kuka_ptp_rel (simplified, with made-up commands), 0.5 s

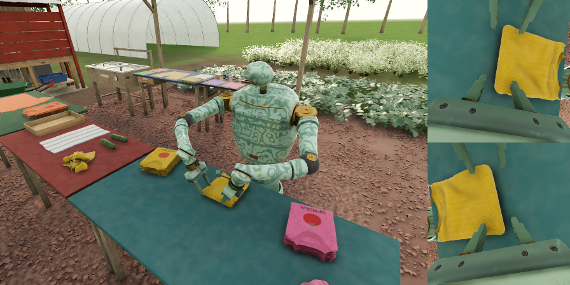R joints 91 24 -91 73 129 -84 -22, 563 -63 57, -13 40 -91, 99 3 -13, 53. L joints 82 25 -75 75 122 -94 -17, 562 69 62, -11 -42 -90, -99 3 11, 53. Torso joints 260. Base. Camera 1232 499 786, -70 -53 -48, -59 81 -2

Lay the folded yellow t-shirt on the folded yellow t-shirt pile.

R: PTP_REL {A1 -1.39, A2 -0.41, A3 -0.01, A4 -0.66, A5 -1.27, A6 1.05, A7 -0.87}
L: PTP_REL {A1 -1.34, A2 -0.09, A3 0.03, A4 -0.37, A5 -1.30, A6 1.04, A7 -1.09}
